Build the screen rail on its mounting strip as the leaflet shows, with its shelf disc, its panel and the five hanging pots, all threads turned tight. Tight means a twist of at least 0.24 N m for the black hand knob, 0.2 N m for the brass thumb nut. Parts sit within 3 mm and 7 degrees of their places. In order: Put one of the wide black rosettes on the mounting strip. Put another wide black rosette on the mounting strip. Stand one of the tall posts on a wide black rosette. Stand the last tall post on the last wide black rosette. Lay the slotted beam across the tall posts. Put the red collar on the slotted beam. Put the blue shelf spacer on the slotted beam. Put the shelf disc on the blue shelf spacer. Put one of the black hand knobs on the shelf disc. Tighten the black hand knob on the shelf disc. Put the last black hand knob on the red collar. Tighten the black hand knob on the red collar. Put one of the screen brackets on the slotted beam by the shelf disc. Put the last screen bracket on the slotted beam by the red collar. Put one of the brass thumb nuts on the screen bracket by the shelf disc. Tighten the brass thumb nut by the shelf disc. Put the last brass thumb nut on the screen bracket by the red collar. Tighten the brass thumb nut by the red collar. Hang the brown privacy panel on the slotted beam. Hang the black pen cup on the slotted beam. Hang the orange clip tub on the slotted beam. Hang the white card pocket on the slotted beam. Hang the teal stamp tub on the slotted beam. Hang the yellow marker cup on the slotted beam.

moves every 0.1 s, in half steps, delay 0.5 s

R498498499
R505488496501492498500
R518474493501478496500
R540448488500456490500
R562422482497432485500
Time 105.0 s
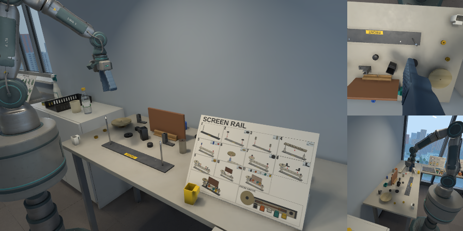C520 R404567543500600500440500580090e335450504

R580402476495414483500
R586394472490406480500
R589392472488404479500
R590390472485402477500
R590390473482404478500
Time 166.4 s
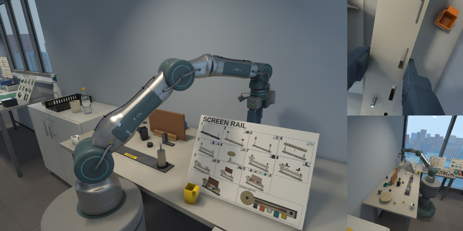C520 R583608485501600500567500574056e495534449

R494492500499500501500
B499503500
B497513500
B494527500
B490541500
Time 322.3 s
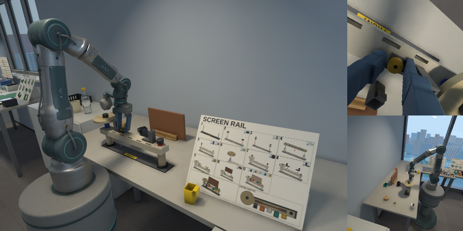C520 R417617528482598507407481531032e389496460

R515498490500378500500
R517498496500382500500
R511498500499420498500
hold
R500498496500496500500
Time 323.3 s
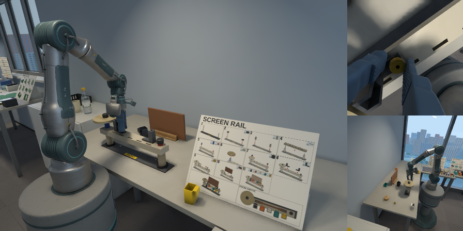C520 R422617523500598480501480402032e390496466

R486498502500616500500
R485498505500624500500
R486498508500624500500
R490498510500624500500
R492498512500624500500
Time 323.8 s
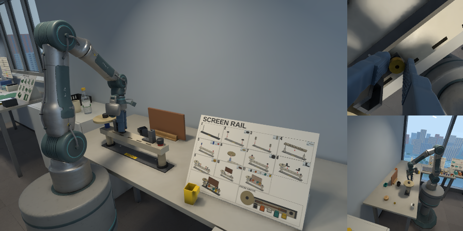C520 R421617523498598481490480402025e390497466

R495498513500624500500
R498498512500624500500
R501498512500624500500
R505498511500624500500
R508498509500624500500
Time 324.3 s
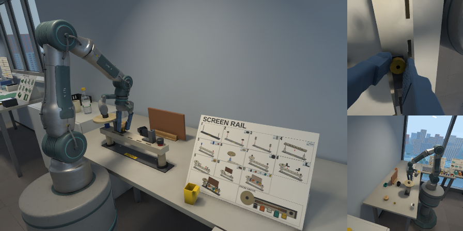C520 R418618525482598495406481472024e391496463

R510498508500620500500
R511498505502616501500
R510498502502610501500
R510498500502606500500
R510498498502604500500
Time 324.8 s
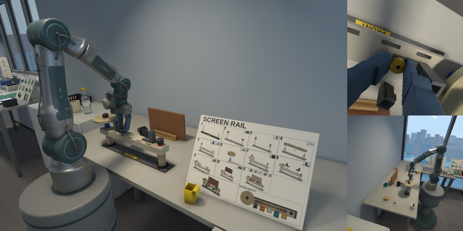C520 R420617529488598514433481571024e386495456

R510498496500604500500
R509498495502604499500
R508498490502604499500
R506498489501606499510
R504498495501554498508
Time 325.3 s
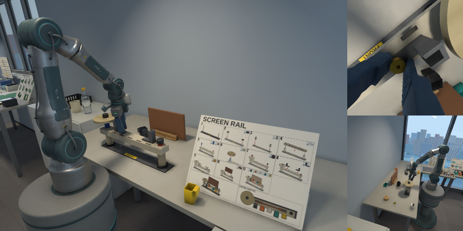C520 R422617530503598519514481597024e384495452

R499498506501472498500
R495498511500414500500
R492498510500396500500
R488498508502396501500
R484498506501396502500
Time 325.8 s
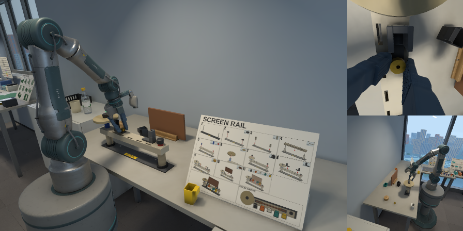C520 R425617528517598509586481547026e384495454

R483496503501398502500
R485498499502396499500
R483498496502392500500
R482498493500386500500
R482498490500380500500
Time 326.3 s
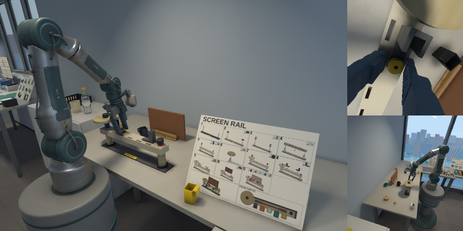C520 R424618530509598517545481587032e384495453

R484498486500378500500
R488498483499378502500
R492498481498376501500
R496498480500376500500
R499498480500376500500
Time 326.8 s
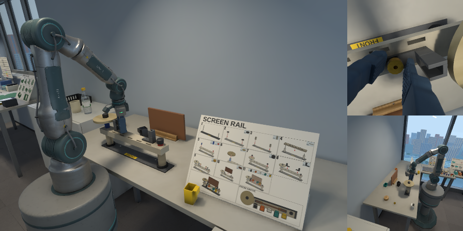C520 R420618530492598517456481588032e386495455

R503498480500378500500
R508498481500378500500
R512498481500378500500
R515498486500378500500
R516498494499378501500
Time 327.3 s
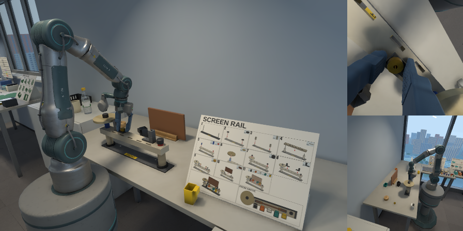C520 R417618526481598500402481501032e390496462

R512498498499414498482
R501498502499504498500
R490498504500584500500
R487498505500618500500
R487498506500624500500
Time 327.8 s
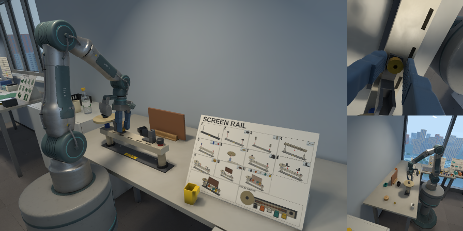C520 R420618522491598483455481413032e390496466

R489498508500626500500
R491498511500626500500
R493498512500624500500
R497498512500624500500
R501498512500624500500
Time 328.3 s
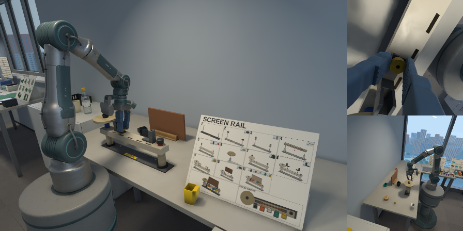C520 R419618523489598484445480419025e391497466

R504498512500624500500
R506498510500624500500
R508498509500624500500
R509498505500620500500
R510498503502614501500
